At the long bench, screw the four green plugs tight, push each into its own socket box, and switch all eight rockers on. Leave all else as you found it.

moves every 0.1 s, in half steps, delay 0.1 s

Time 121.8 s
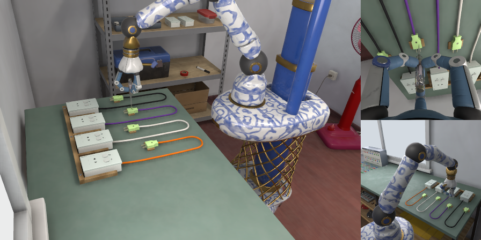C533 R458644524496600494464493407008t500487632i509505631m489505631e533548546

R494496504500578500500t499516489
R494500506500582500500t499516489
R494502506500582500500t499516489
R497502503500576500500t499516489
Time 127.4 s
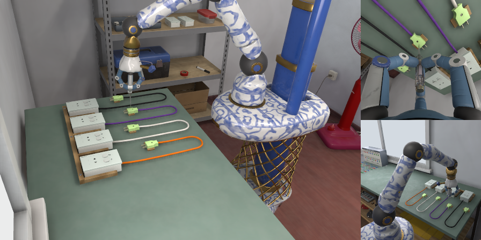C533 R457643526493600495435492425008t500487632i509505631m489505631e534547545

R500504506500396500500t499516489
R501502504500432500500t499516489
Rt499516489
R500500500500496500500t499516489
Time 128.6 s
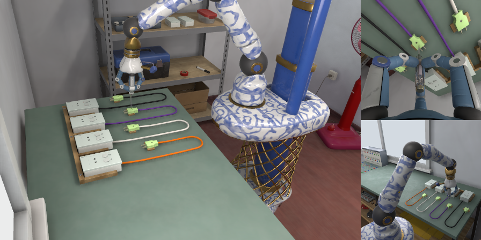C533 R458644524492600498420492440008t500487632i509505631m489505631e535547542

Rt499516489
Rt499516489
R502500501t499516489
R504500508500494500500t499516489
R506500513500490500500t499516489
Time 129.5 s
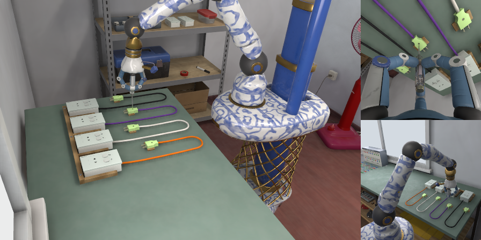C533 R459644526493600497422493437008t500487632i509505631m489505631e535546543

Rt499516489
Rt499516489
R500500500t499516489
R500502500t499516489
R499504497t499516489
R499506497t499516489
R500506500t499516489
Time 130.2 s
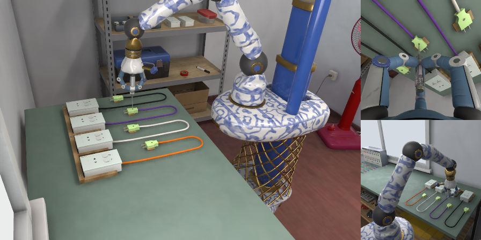C533 R459645526493600497422493437008t500487632i509505631m489505631e534547543

Rt499516489
Rt499516489
Rt499516489
Rt499516489
R500502500500504500500t499516489
R500502500500526500500t499516489
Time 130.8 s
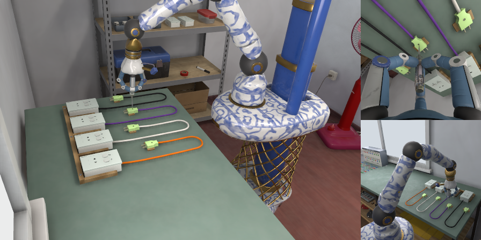C533 R459645526493600497422493437008t500487632i509505631m489505631e535547543

R500502500500550500500t499516489
R500502500500562500500t499516489
R499502502500564500500t499516489
R499502502499566502500t499516489i488491490
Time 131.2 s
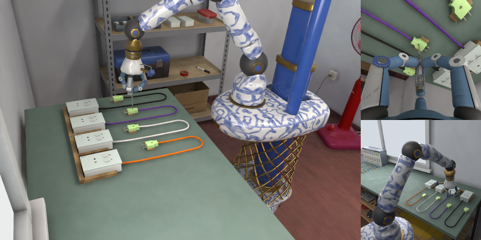C533 R459645526492600500406493467008t500487632i509505631m489505631e535547539

R500502500499566502500t499516489
R500502500500566500500t499516489
R500502500500560500500t499516489
R500502500500540500500t499516489
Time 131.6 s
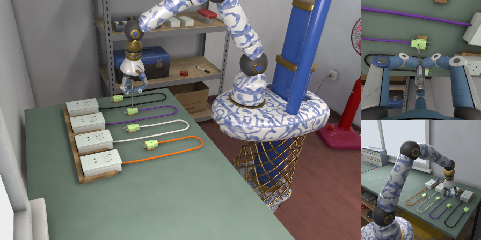C533 R459645526493600503401492513008t500487632i509505631m489505631e535547536

Rt499516489m519484479
Rt499516489m520484478
Rt499516489
Rt499516489
R499494502t499516489
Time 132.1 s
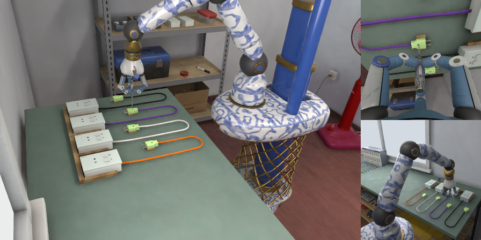C533 R459645526493600504403492524008t500487632i509505631m489505631e535547535

R499488502500494500500t499516489
R496486499500456500500t499516489i488491489
R493492495500414500500t499516489
R491498495501394498500t499516489
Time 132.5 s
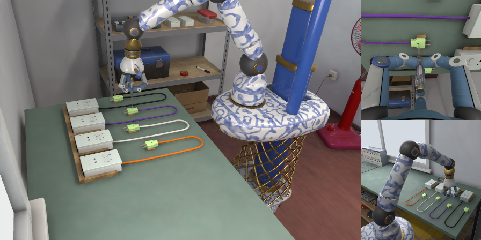C533 R458643525492600502400492494008t500487632i509505631m489505631e535547538

R493502495501398498500t499516489
R495504496500434500500t499516489
Rt499516489
Rt499516489
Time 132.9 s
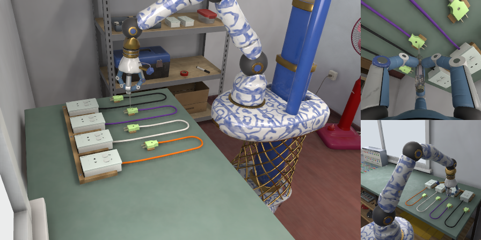C533 R457644525492600498415492448008t500487632i509505631m489505631e534547541

Rt499516489
R502500501500500500500t499516489
R509500505500494500500t499516489
R514500509500490500500t499516489
R512500508500492500500t499516489
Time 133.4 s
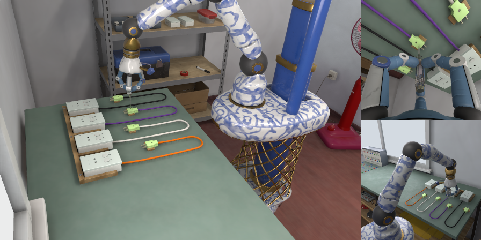C533 R458644525492600498416492446008t500487632i509505631m489505631e535547542

R506502502t499516489
Rt499516489
Rt499516489
Rt499516489
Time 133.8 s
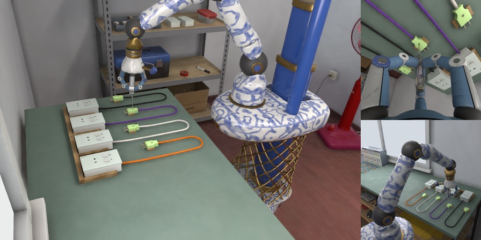C533 R459644526492600498418492444008t500487632i509505631m489505631e535546542

Rt499516489
Rt499516489
R500500500t499516489
R499502502t499516489
R499506502t499516489
R500508500t499516489
Rt499516489
Rt499516489
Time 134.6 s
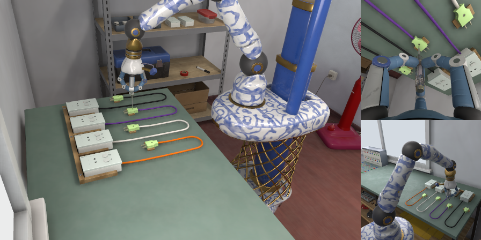C533 R459645526492600498418492444008t500487632i509505631m489505631e535547542

Rt499516489
Rt499516489
R500502500500504500500t499516489
R500502500500522500500t499516489
R500502500500544500500t499516489
R500502500500558500500t499516489
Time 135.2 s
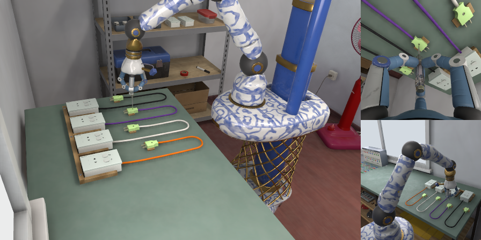C533 R459645526492600498415492449008t500487632i509505631m489505631e535546541

R500502500500560500500t499516489
R500502500500560500500t499516489
R500502500500560500500t499516489
R500502500500560500500t499516489
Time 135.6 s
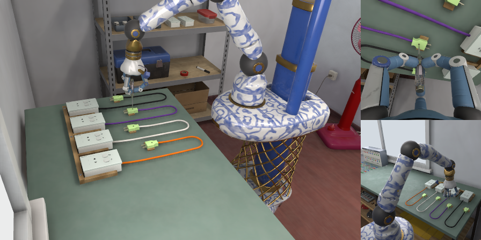C533 R459645526492600502401492492008t500487632i509505631m489505631e535547537

R500502500500556500500t499516489
R500502500500536500500t499516489
Rt499516489
Rt499516489
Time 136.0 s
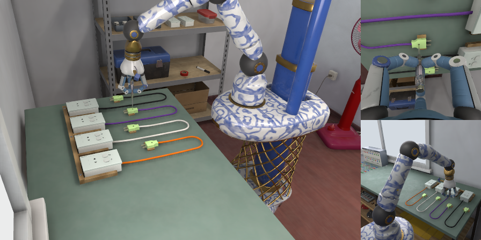C533 R459645526493600504403492524008t500487632i509505631m489505631e535547535

Rt499516489
Rt499516489
R502494501t499516489
R500488500500492500500t499516489
R497488497500456500500t499516489
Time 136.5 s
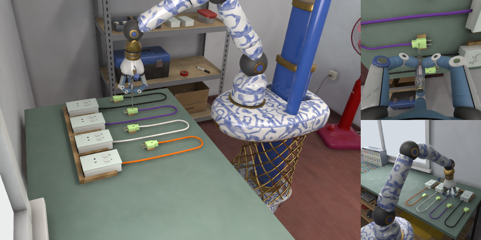C533 R459644526493600504403492522008t500487632i509505631m489505631e536547535

R493492495500414500500t499516489
R491498495500392500500t499516489
R489502494498394499500t499516489
R492504497498432499500t499516489
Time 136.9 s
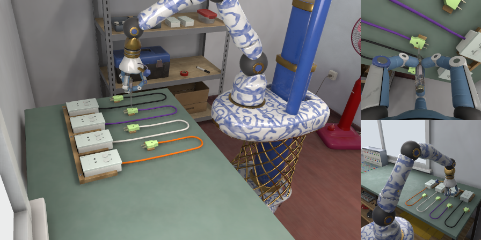C533 R457643525492600499411492456008t500487632i509505631m489505631e534547540

Rt499516489
R503500499500496500500t499516489
Rt499516489
R500500500500506500500t499516489
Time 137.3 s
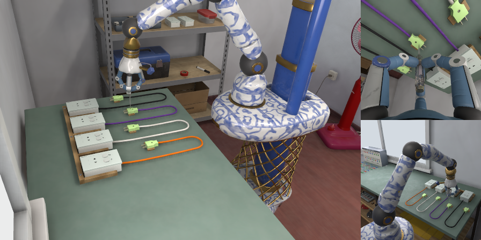C533 R457644524492600498416492446008t500487632i509505631m489505631e534547541

R499498502500530500500t499516489
R500496500500556500500t499516489
R502498501500568500500t499516489
R502502501502566501500t499516489
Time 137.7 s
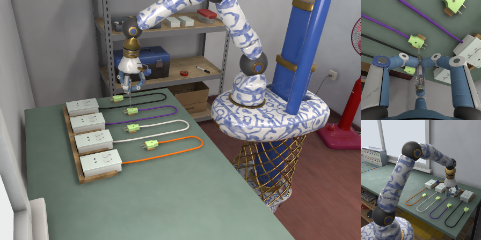C533 R457643525492600500403492476008t500487632i509505631m489505631e535547538

R500502500502544501500t499516489
Rt499516489
R499500502t499516489
Rt499516489
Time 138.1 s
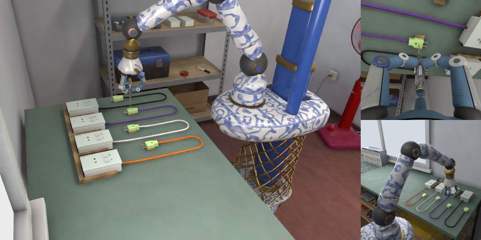C533 R457644525492600503400492495008t500487632i509505631m489505631e535547536

R502500501t499516489
R508500503500496500500t499516489
R513500507500494500500t499516489
R511502506t499516489
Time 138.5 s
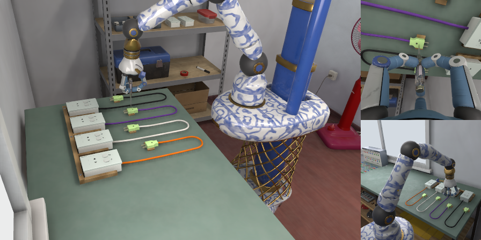C533 R458644526492600502401492493008t500487632i509505631m489505631e536547537

Rt499516489
Rt499516489m520485478
R500500500t499516489
Rt499516489
Rt499516489
Rt499516489
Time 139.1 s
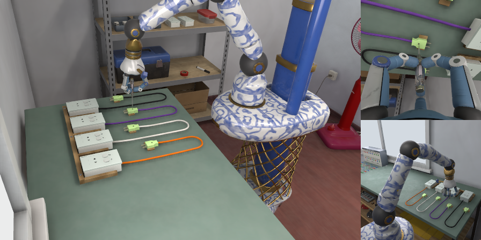C533 R459644526492600502401492493008t500487632i509505631m489505631e536546537

R500500500t499516489
R500502500t499516489
R500506500t499516489
R500508500t499516489
Rt499516489
Rt499516489
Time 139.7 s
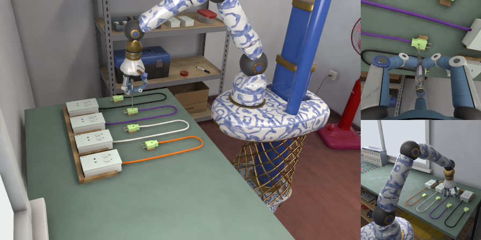C533 R459645526492600502401492493008t500487632i509505631m489505631e536547537

Rt499516489
Rt499516489
R500502500498502499500t499516489
R500502500498524499500t499516489
R500502500500548500500t499516489
R500504500502560501500t499516489
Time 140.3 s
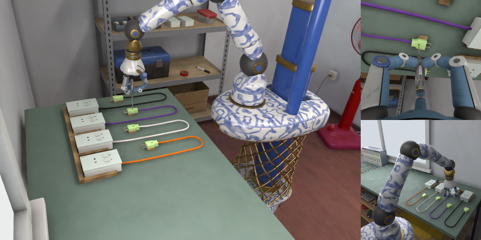C533 R459645526492600502400492504008t500487632i509505631m489505631e535547536

R500502500500558500500t499516489
R502502501500540500500t499516489
Rt499516489
R500502500t499516489
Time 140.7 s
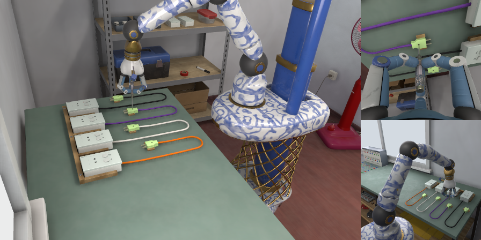C533 R459645526494600505407492536008t500487632i509505631m489505631e535547533

Rt499516489
Rt499516489
R500494500t499516489
R500488500500496500500t499516489
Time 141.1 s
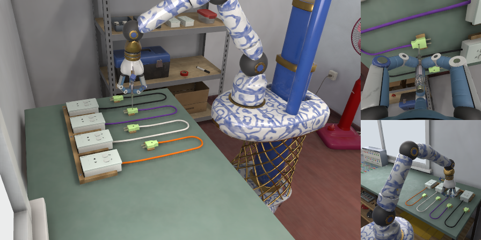C533 R459645526494600505407492536008t500487632i509505631m489505631e535547533

R496486499500472500500t499516489
R492492497500448500500t499516489
R491500495501436498500t499516489
R491504495501436498500t499516489
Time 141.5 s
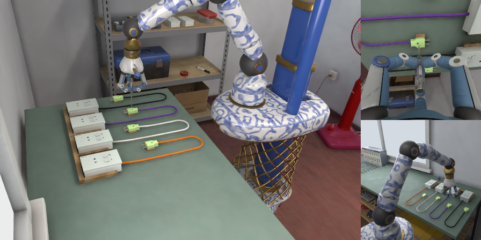C533 R458643525493600503401492506008t500487632i509505631m489505631e535547536

R494502498500460500500t499516489
Rt499517488
R500500500t499516488
R500500500500500500500t499516488i486492488
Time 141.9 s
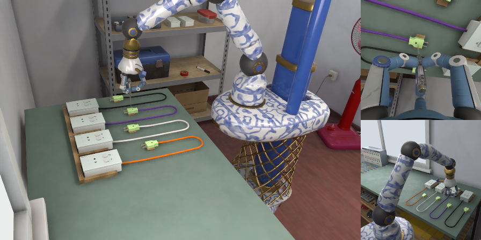C533 R457644525492600502401492489008t500487632i510504632m488504631e535547537

R500500500t499516488m520486479
Rt499516488
R500500500497500501500t499516488i486493488
R501500498497500503500t499516488
R503498499498500506500t499516488
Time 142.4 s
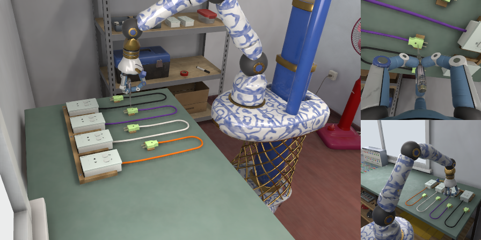C533 R457644525491600501401491489008t500487632i510504632m488504631e535547537

R503498499498500506500t499516488
Rt499516488
Rt499516488
Rt499516488m520487479
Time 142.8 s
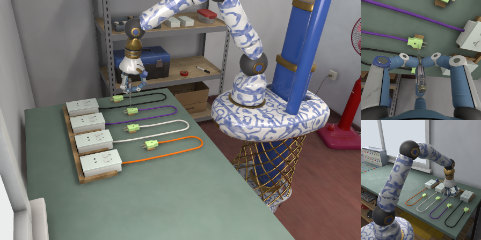C533 R457644525489599500401489489008t500487632i510504632m488504631e536546538

Rt499516488
Rt499516489i485493488
R507500505499508497500t499516489
R512502508499516497500t499516489m520487480
R510502508t499515489
R504502501t499515488
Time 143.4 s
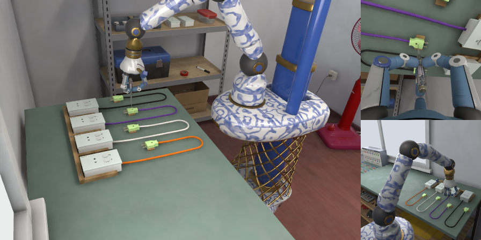C533 R459644526490599500401490495008t500488632i510504632m488505631e537546538

Rt499515488m521487479
Rt499515488
Rt499515489i485493487
Rt499515489m520487480
Rt499515489
R502502501t499515489
R501504503t499515489m521487479
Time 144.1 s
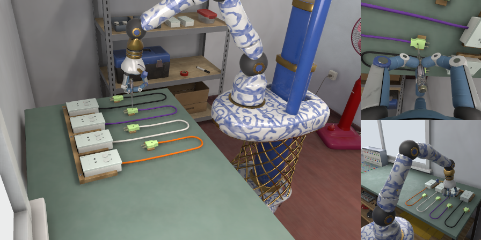C533 R459644526490599500401490496008t500488632i510504632m488505631e537546538

R499506502t499515489
R500506500t499515489m521487480
R501504498t499515489
Rt499515489i484493487
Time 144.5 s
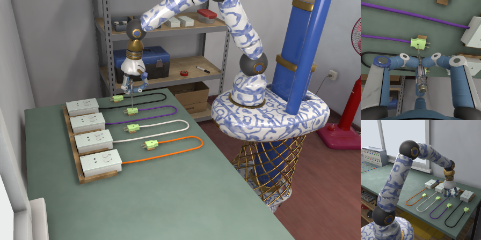C533 R459645526490599500401490496008t500488632i510504632m488505631e537546538

Rt499515489m521488480
Rt499515490
R500502500500506500500t499514490
R500502500500526500500t499514490
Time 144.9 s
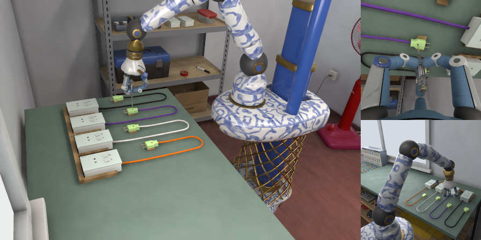C533 R459645526489599500401489497008t500488632i510505632m488505631e537546537

R500504500500548500500t499514490
R500504500500560500500t499514490i484493486
R500502500500560500500t499514490
R500502500500538500500t499514490
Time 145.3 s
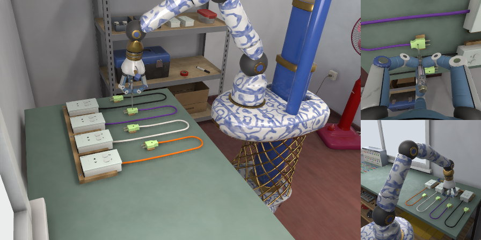C533 R459645526490599504406490534008t500488632i510505632m488505631e537546534

R500502500500516500500t499514490
Rt499514490
Rt499514490
Rt499514490i483493486
R499494502t499514490
